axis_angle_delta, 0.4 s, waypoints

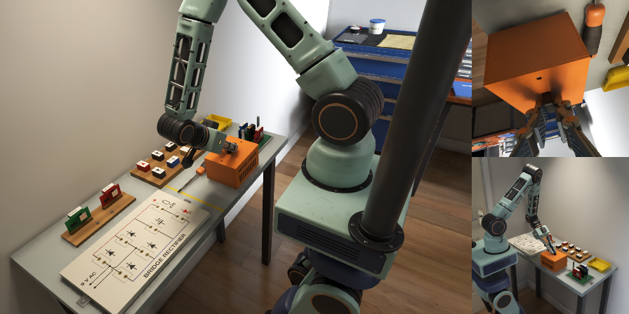R 379 -97 122, 1 -77 -64, 100 1 1, 13. Base. Camera -75 551 655, 45 -67 -59, -85 -53 -4

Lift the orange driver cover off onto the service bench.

position: 0.0 0.0 -1.5; rotation: 0.89 -0.27 0.36 0.3; gripper: 0.0
base: 0.0 0.0 0.0
